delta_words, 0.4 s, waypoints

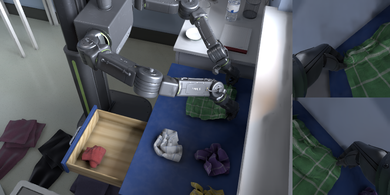R 342 1059 773, 0 100 0, 98 0 -19, 0, tips 12 33 106, 16 44 106, 5 42 107, -11 38 102, -23 40 91. L 388 1072 967, 0 100 0, -97 0 24, 0, tips 14 -31 106, 20 -41 105, 5 -41 107, -11 -39 103, -24 -40 92. Base. Camera 1217, -2 77 64, 100 3 0

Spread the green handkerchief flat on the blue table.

R right 0t503529488i501485494m499489494r500500500 L right 7 down 16 away 3 tipaway 0t502473488i496513495m499509495r500500500l500500500 B500500500
